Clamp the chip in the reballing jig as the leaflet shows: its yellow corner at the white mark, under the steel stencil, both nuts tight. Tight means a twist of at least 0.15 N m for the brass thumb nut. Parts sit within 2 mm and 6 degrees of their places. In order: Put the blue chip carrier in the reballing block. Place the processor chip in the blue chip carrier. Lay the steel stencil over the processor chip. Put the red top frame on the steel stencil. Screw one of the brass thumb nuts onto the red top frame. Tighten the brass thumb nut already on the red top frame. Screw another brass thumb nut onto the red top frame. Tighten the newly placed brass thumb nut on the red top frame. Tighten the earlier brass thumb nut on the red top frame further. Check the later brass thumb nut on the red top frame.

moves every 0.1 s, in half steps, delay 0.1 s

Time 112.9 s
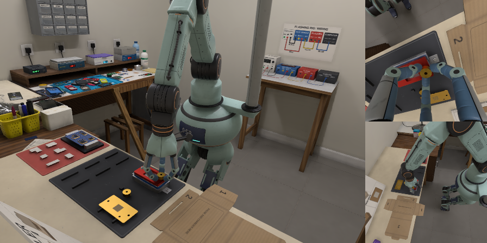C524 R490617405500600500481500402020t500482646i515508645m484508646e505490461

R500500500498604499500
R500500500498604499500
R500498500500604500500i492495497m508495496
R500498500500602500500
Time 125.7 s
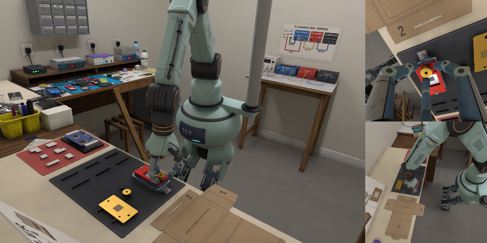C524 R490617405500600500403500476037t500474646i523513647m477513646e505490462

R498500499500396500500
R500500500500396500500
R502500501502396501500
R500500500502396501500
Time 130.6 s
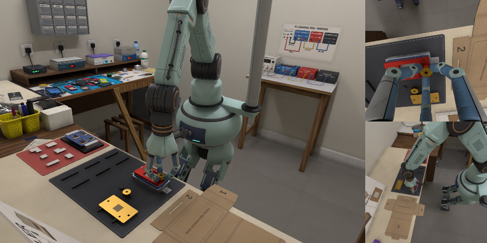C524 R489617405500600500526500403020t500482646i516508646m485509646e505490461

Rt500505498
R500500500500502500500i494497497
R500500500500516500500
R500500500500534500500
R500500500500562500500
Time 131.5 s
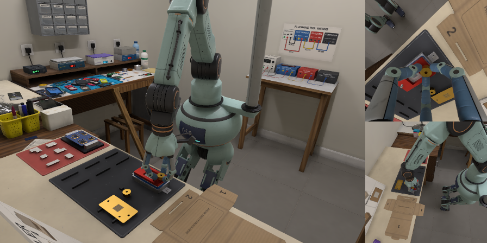C524 R489617405500600500464500407020t500482646i516508646m484509646e505490461

R500500500500598500500m509494496
R500500500500598500500t500507497
R500500500500594500500
R500500500500572500500i491495495
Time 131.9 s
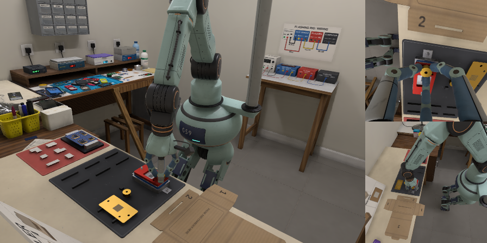C524 R489617405500600500411500454020t500482646i516508646m485509646e505490461

R500500500500546500500
R500500500499522502500t500506497i492496496m506495496
Rt500505498i494497497m505496497
R500498500500500500500
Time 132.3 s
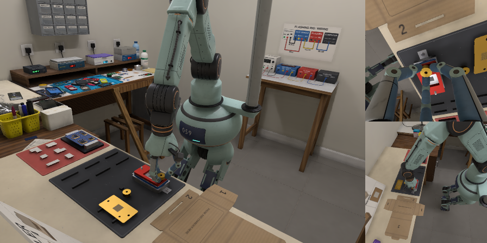C524 R489617405500600500400500492020t500482646i516508646m485508646e505490462

hold
hold
R500500500500516500500
R500500500500536500500
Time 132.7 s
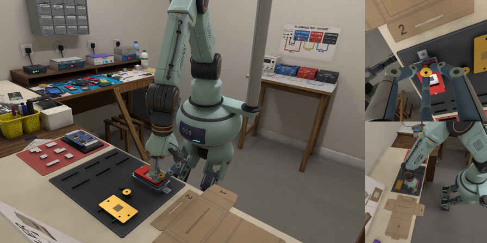C524 R489617405500600500400500492020t500482646i516508646m484509646e505490462

R500500500500560500500
R500500500500580500500
R500500500500588500500
R501500498500590500500t500506498i492496497m507496497
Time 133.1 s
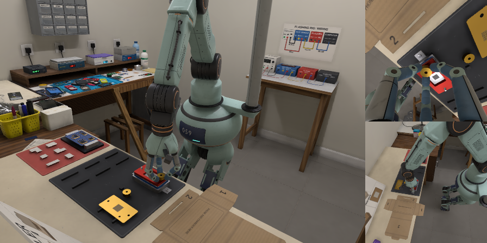C524 R489617405500600500406500533020t500482646i516508646m484509646e505490461

R501498498500590500500t500507497i491495496m508495496
R500498500499590502500t500507497
R498500499499592502500m508494495
R500498500500588500500t500507497
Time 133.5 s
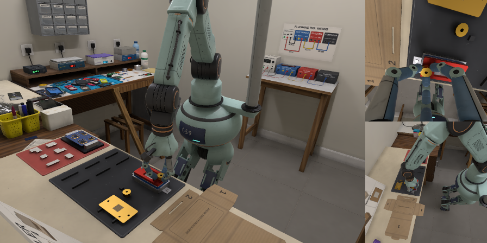C524 R489617405500600500448500585020t500482646i516508646m485509646e505490462

R500498500500568500500
R498498499500546500500
R500498500500524500500t500506498i493496497m507495497
Rt500504498i494497497m505496497
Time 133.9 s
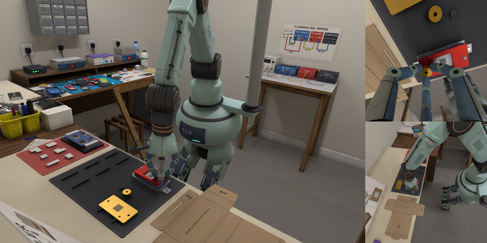C524 R489617405500600500497500600020t500482646i516508646m484509646e505490462

hold
hold
Rt500505498
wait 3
Rt500502499i497498499m503498499
Rt500499500i499500500m501500500
Rt500498500i502501500m498501500
R500498500t500496500i504502500m496502500
Rt500494500i506504500m494503500
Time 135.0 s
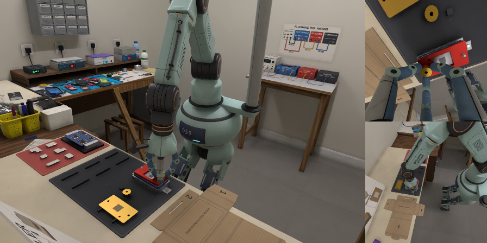C524 R489617405500600500501500600023t500481646i517509647m483510646e505490462

hold
hold
Rt500498500
R500500500500492500500
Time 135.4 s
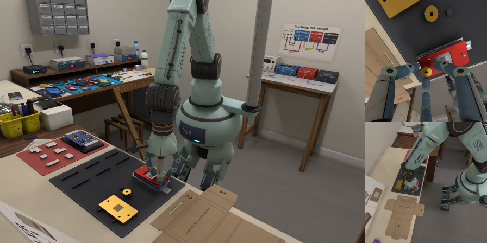C524 R489617405500600500501500600035t500475646i523513647m478513646e505490462

R500500500500476500500t500499501
R500500500500452500500
R500500500500422500500
R500500500500404500500
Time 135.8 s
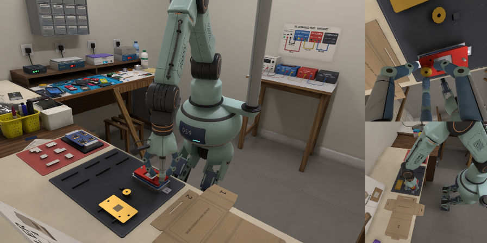C524 R489617405500600500481500598037t500473647i523513647m477513646e505490462

R500500500500396500500
R500500500500396500500
R500500500500396500500
R500500500500396500500
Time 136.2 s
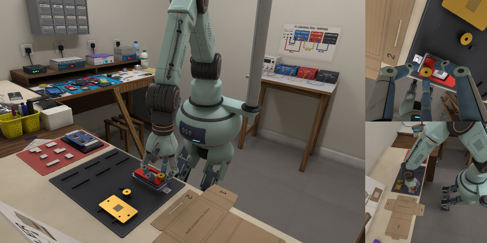C524 R489617405500600500419500559037t500473647i523513647m477513646e505490462

R500500500500396500500
R500500500500396500500
R500500500500398500500
R499500502500398500500
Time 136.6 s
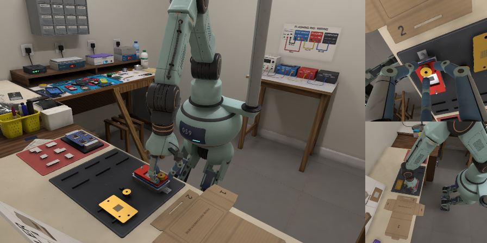C524 R490617405500600500401500484037t500473647i523513647m477513646e505490462

R499500502500396500500
R500500500500396500500
R500500500502396501500
R500500500502396501500
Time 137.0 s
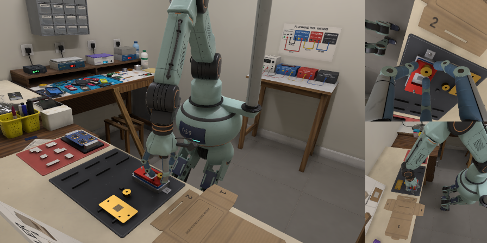C524 R489617405500600499441500419037t500473647i523513647m477513646e505490462

R501500498500398500500
R501500498500396500500
R500500500500396500500
R500500500500396500500
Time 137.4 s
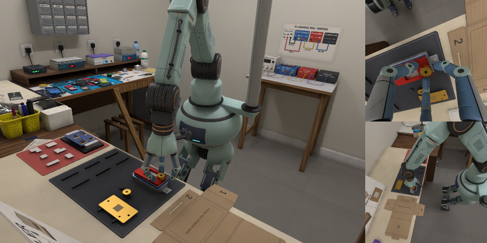C524 R490617405500600500515500401037t500473647i523513647m477513646e505490462

R500500500500398500500
R500500500502398501500
R500500500502396501500
R500500500500396500500
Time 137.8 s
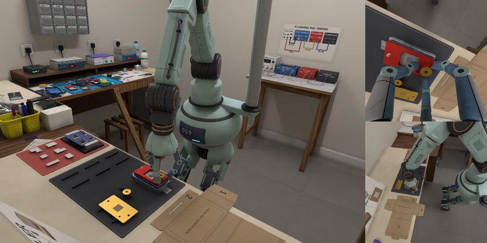C524 R490617405500600500580500440037t500473647i523513647m477513646e505490462

R500500500500396500500
R500500500500396500500
R500500500500398500500
R500500500500396500500
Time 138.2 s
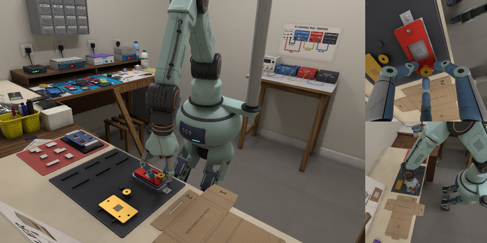C524 R490617405500600500599500514037t500473647i523513647m477513646e505490462

R500500500500396500500
R500500500500412500500
R500500500500438500500
R500498500500466500500
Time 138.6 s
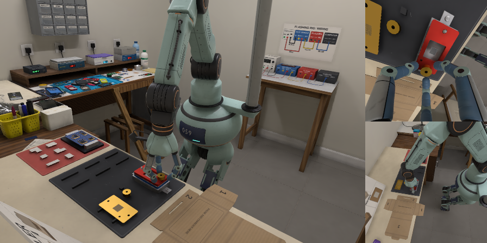C524 R490617405500600500563500577037t500473647i523513647m477513646e505490462

R500498500500486500500
hold
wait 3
R500502500
hold
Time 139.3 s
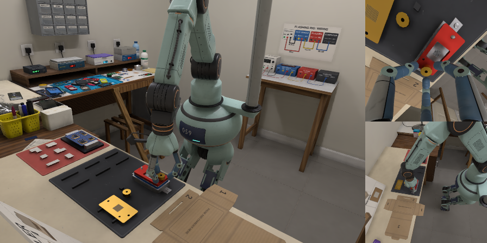C524 R490616405500600500551500586037t500473647i523513647m477513646e505490462

hold
hold
Rt500513500i489494500m510495500
hold
Rt500503499i495497499m505497500
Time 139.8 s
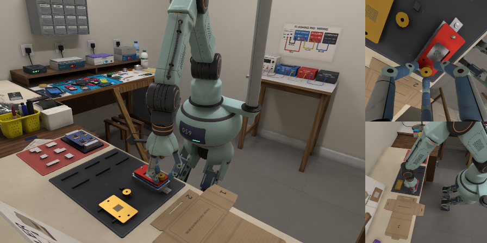C524 R490617405500600500551500586032t500476647i521512647m479512647e505490462

Rt500503497i496498497m503498498
Rt500507496i492495495m507496496
Rt500509496i490494495m509495495
R500500500500508500500
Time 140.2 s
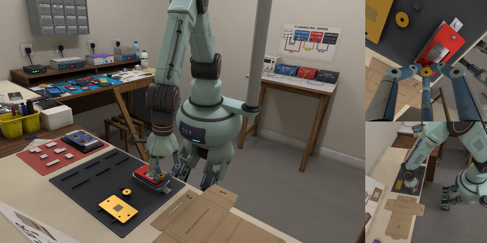C524 R490617405500600500551500586020t500482646i516509646m485509646e505490462

R500500500500522500500
R500500500500548500500
R500500500500576500500m508494496
R500500500500592500500
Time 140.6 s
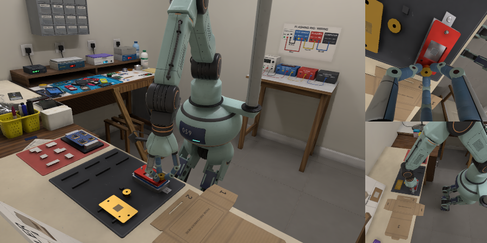C524 R490617405500600500572500570020t500482646i516509646m485509646e505490461

R500502500500598500500
R500502500500598500500
R499500502500596500500
R499500502500598500500
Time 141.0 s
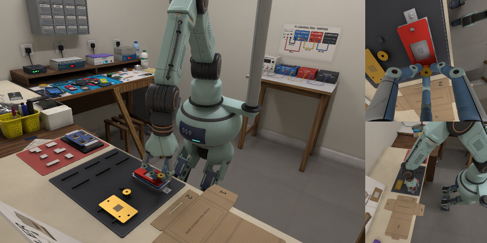C524 R489617405500600500600500495020t500482646i516509646m485509646e505490462

R500500500500598500500
R500500500500598500500
R500500500500598500500
R500500500500598500500
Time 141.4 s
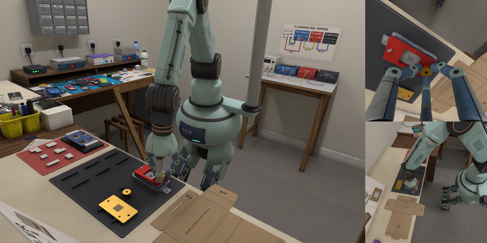C524 R489617405500600500577500436020t500483646i516509646m485509646e505490462

R500500500500598500500
R500500500500600500500
R498500499500598500500
R498500499500586500500
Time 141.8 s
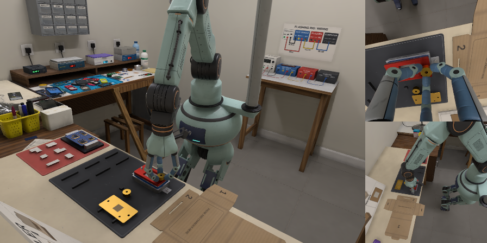C524 R489617405500600500504500400020t500482646i516509646m485509646e505490462

R500500500500560500500
R500500500500534500500
R500500500500514500500
Rt500507497i490495495m507493495
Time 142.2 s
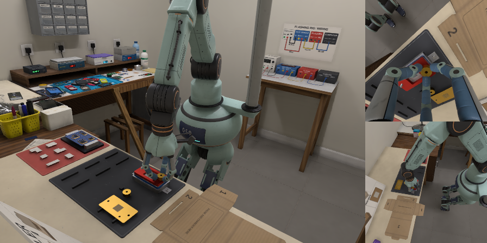C524 R489617405500600500474500403020t500482646i516508646m485509646e505490462

hold
hold
R500500500500516500500
R500500500500534500500
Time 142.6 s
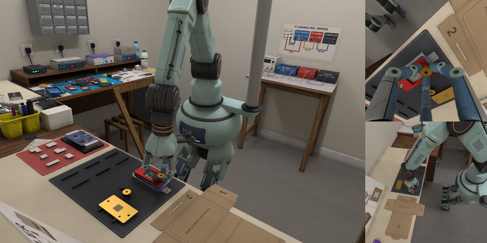C524 R489617405500600500469500405020t500482646i516509646m485509645e505490461

R500500500500558500500
R500500500500580500500
R500500500500590500500
R500500500500590500500
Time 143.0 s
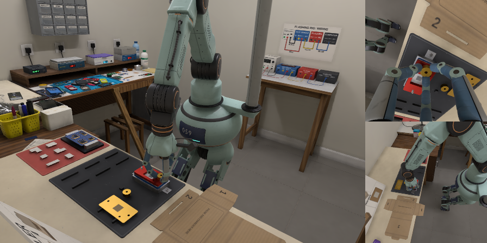C524 R489617405500600500430500428020t500482646i516508646m485509645e505490461

R500500500500590500500
R500500500499586502500t500506498i493496496m506495497
R500500500499570502500i492496496
R500500500500546500500m505494497
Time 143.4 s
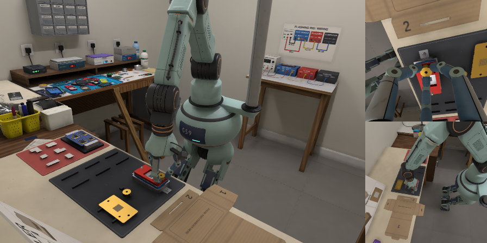C524 R489617405500600500401500485020t500482646i517507646m485510645e505490461

R500500500500524500500m505492496
Rt500508497i489498496m506491496
hold
R500500500i489499496m506490496
Rt500510495i487498494m508489494
Rt500515493i481495490m514485490
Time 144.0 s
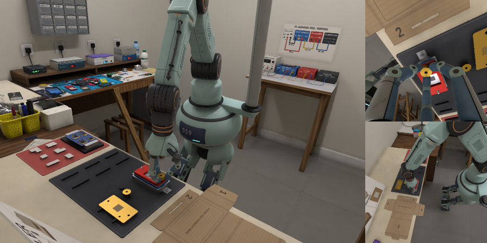C524 R489617405500600500400500500020t500482646i516506646m485510646e505490461

R500500500500502500500i480494490m515485489
R500500500500512500500m515484489
R500500500500522500500i481495490
R500500500500528500500
R500500500500528500500
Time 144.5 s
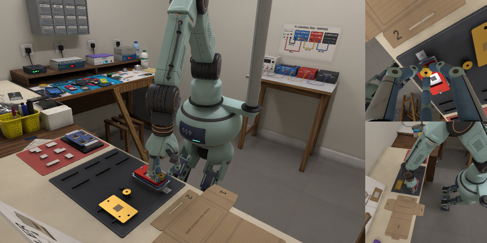C524 R490617405500600500401500511019t500483646i516506645m484508645e505490461

R499498502500528500500i480497490m517487489
R497498501500528500500
R500498500500528500500
R500498500500526500500
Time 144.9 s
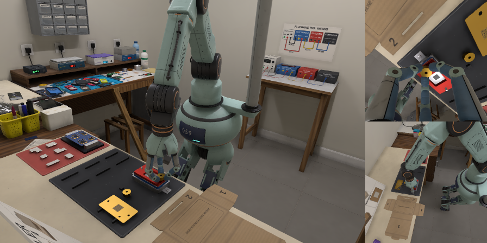C524 R490617405500600500405500532019t500483646i516506645m483507645e505490461

R500498500500518500500
hold
hold
Ri479497490m518488488
hold
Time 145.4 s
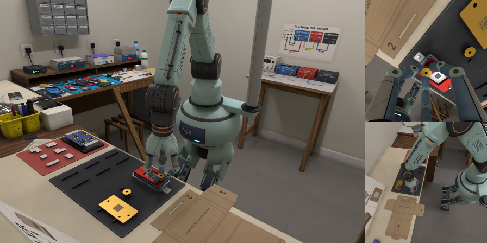C524 R490617405500600500409500541019t500483646i516506645m484508645e505490461

hold
hold
hold
R500498500500510500500
R500498500500522500500i482493491
